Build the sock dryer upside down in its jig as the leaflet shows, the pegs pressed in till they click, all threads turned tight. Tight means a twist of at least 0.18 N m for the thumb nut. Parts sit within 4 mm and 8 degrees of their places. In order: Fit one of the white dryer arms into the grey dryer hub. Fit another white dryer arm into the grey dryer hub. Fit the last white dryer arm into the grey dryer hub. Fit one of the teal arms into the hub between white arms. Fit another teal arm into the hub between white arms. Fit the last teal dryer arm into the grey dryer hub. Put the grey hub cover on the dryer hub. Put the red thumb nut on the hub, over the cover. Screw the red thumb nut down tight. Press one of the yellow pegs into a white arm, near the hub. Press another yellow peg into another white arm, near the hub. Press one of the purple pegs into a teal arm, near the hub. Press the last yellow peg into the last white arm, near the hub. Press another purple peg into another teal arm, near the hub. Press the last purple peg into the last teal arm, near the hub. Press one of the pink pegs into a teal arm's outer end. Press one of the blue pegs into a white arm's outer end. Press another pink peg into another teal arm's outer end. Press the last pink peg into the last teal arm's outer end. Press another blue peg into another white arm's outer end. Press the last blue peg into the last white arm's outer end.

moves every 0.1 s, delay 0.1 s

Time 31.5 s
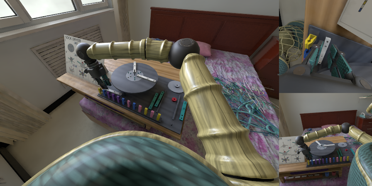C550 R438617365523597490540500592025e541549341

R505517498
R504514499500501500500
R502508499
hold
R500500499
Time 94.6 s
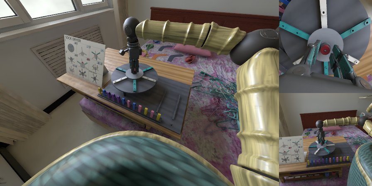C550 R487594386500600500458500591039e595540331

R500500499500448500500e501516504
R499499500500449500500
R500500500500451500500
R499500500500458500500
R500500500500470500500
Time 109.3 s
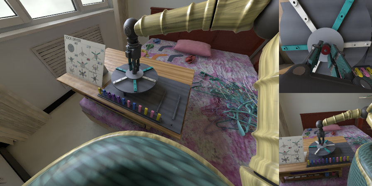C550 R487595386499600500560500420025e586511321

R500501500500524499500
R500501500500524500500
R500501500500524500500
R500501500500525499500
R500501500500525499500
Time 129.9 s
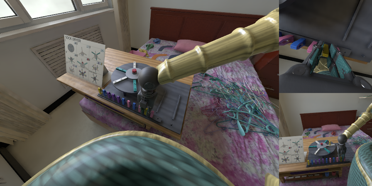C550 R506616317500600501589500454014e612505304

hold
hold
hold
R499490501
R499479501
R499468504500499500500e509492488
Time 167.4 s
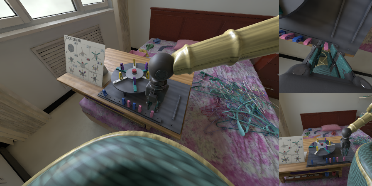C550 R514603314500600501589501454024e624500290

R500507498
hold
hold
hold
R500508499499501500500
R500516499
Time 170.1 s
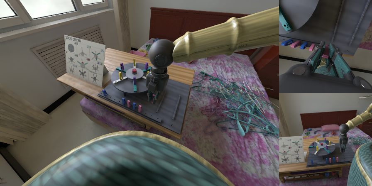C550 R515592329499600500584501445013e623500290

R501476560501511499500
R501480563501511500500
R502483564501511500500
R502486564501511499500
R501489564501511499500e477506523
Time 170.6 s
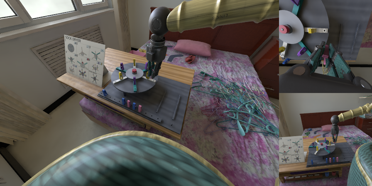C550 R516581359499600499572500431013e616499296

R501493565501510499500e476510526
R502497565501509500500e474512526
R502502562502509500500e474514526
R501510552502507499500
R501517540501505499500
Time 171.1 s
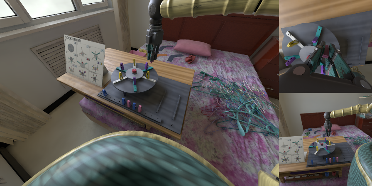C550 R517577396499600499557500418013e600507313

R500526523501503500500
R500532509
R500528501
R500518499
R500508500
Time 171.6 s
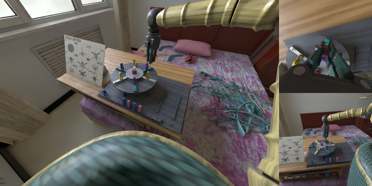C550 R517591405499600500554500416013e598513318

hold
R500500500
hold
R500501500
R504503501500501500500
R507505501
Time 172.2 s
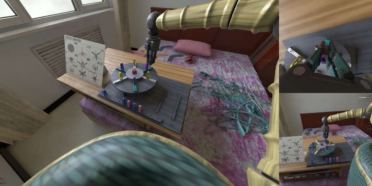C550 R518592405500600500554500416013e598514318

R506505501500501500500
R503504501
R500504500
R499504500
R500505500
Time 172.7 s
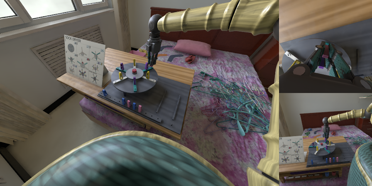C550 R519595405500600500553500415013e599515318

R500506500
R500508500
R500510500
R500511500
R500513500
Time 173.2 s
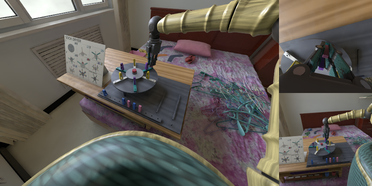C550 R519597406499600501553501415013e599515319

hold
hold
R500505500
R500501500500500500511
hold
hold
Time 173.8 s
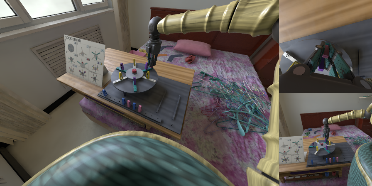C550 R519597405499600501553501415013e600516318

hold
hold
hold
R500497500
R500488500
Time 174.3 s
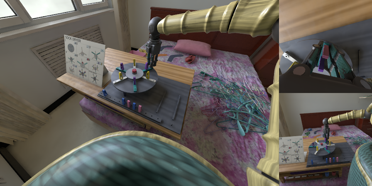C550 R519597405499600501553501415024e599515318

R500478500
R499470499
R498468496500499499500
R494475486499497499500
R489483473499496500500
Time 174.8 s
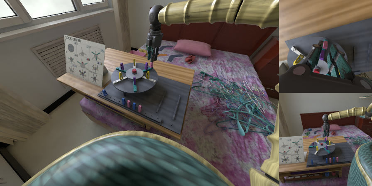C550 R518583402500600500555500416024e599509315

R484490458500494500500
R481495449500492500497e512487484
R479500445500490500500
R479504445500489500500
R479506445499489500500
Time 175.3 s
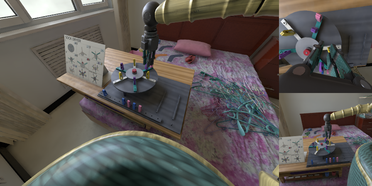C550 R508581376500600501567501426021e604501306

R479508445499488500500
R479511445499488500500e504496495
R479514446499489501500
R480516447499489501500
R480519448499489500500
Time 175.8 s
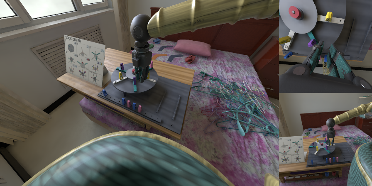C550 R498587349500600501580501440021e605498303

R481523451499490500500
R483526457499492500500
R488527469499494501500e491507510
R492526481499495501500e493510512
R496521491e495509510
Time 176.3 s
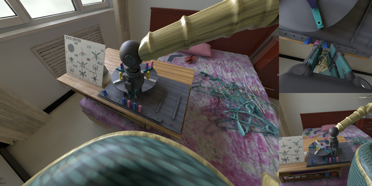C550 R490600327500600501589500454021e600497305

R498514497
R500507499
hold
hold
hold
R499507500500499500500
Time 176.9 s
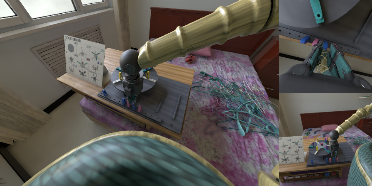C550 R489605326500600500589500455021e598500308

R499515500
R499521500
R500521500
R500518500
R500512500
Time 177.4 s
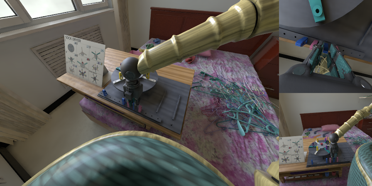C550 R489613326500600500590500456021e596502311

R500506500
hold
hold
R500500500500500500479
hold
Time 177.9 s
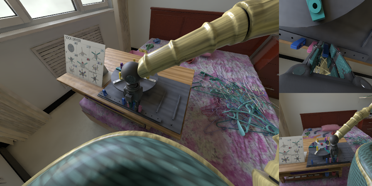C550 R489617326500600500590500456018e595504312

hold
hold
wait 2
R500491500500499500500
R501481501500496500500
R505471506500488500500
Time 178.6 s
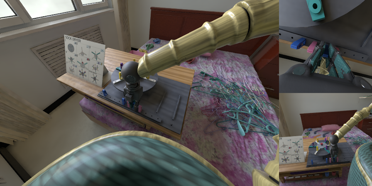C550 R489614326500600500590500457013e597502311

R510466513500479500500
R519466523500470499500e531515494
R525468531500463499500
R528474535500459500500
R529479535500458500500
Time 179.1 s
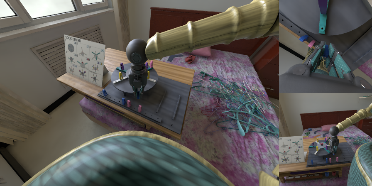C550 R498596337500600501600500507013e613510307

R530484537500458499500
R530487539500459499500
R529491537500463499500e519526502
R528495534501468500500e517524501
R524500529501475500500e512520501
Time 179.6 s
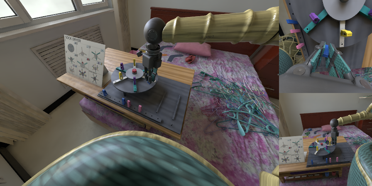C550 R515588357500600500569500573013e625524307

R518504523501481499500
R511507514501488499500
R505508507500493500500
R502505503500497500500
hold
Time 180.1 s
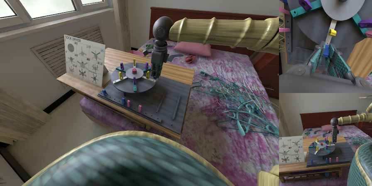C550 R522591366500600500547500588013e628530308

hold
hold
R497502502
R494504505
R495505504
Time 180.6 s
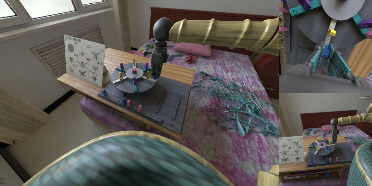C550 R522591367500600501547500588013e627530309

R497504502
R499504500
R500504500
R500505500
R500506500
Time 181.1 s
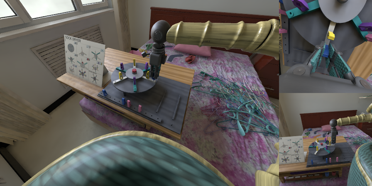C550 R520594368500600501547500588013e626531310

R500508499
R499510500
R499511500
R499512500
R499511500
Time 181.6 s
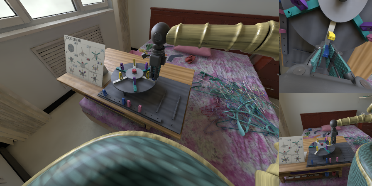C550 R520596368500600501547499588013e626532311

hold
hold
R499504500
R500501500499500501511
R500500500
hold
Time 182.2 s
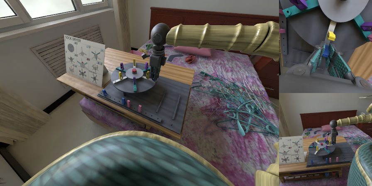C550 R520596368500600500547500588024e626532310

hold
R499497500
R500489500
R500480500500501499500
R498476497500503499500e498489497
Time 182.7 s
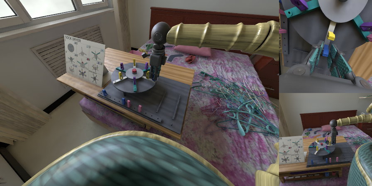C550 R521593368499600500547500588024e626529309

R495477492500507500500
R490484480500515500500
R484492468500523500500
R480500460500531500500
R478505456500537500500
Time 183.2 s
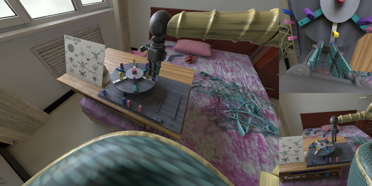C550 R515585357500600501570500571024e624519306

R478509456500541500500e489475492
R479512458500542500500
R480516460499541501500
R481519461499540501500
R483522465499535500500
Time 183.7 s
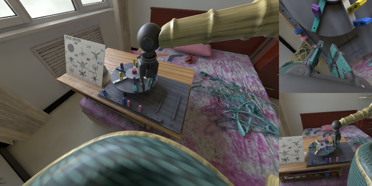C550 R505590336500600501599500511024e617507302

R486523471499530500500
R490523480500523500500e484490503
R493522487500517500500e487496506
R496518493499511501500e492499505
R498511497500506501500e496500503
